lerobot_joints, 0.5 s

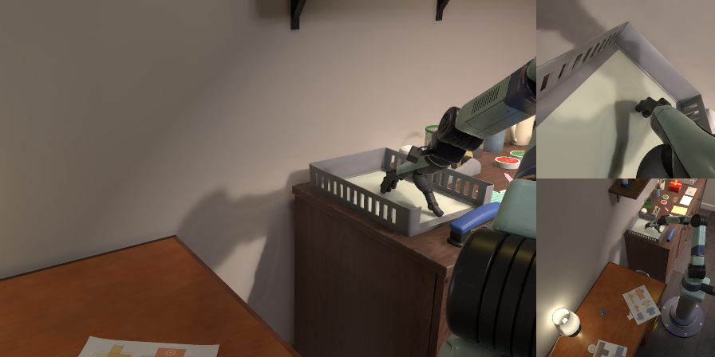R joints 69 55 41 80 -14 25 -41, 551 -403 799, 1 -6 -100, 100 0 1, 96, tips 15 -37 105, 21 129 107, 4 130 108, -13 131 104, -30 124 85. Camera -248 457 1278, 81 -49 -34, -52 -85 -1
{"j1.pos": 69.2, "j2.pos": 54.8, "j3.pos": 40.7, "j4.pos": 80.1, "j5.pos": -13.6, "j6.pos": 24.8, "j7.pos": -41.2, "grip.pos": 100, "thumb_x.pos": 14.8, "thumb_y.pos": -37.1, "thumb_z.pos": 105.2, "index_x.pos": 21.0, "index_y.pos": 129.5, "index_z.pos": 107.0, "middle_x.pos": 3.7, "middle_y.pos": 130.1, "middle_z.pos": 107.8, "ring_x.pos": -12.7, "ring_y.pos": 130.7, "ring_z.pos": 104.4, "little_x.pos": -30.4, "little_y.pos": 123.8, "little_z.pos": 85.0}

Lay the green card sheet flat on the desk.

{"j1.pos": 69.0, "j2.pos": 56.4, "j3.pos": 41.2, "j4.pos": 79.5, "j5.pos": -13.7, "j6.pos": 23.7, "j7.pos": -42.0, "grip.pos": 100, "thumb_x.pos": 15.7, "thumb_y.pos": -16.2, "thumb_z.pos": 118.4, "index_x.pos": 21.0, "index_y.pos": 117.6, "index_z.pos": 113.5, "middle_x.pos": 3.7, "middle_y.pos": 123.6, "middle_z.pos": 111.0, "ring_x.pos": -12.7, "ring_y.pos": 125.2, "ring_z.pos": 109.4, "little_x.pos": -29.4, "little_y.pos": 120.3, "little_z.pos": 88.4}
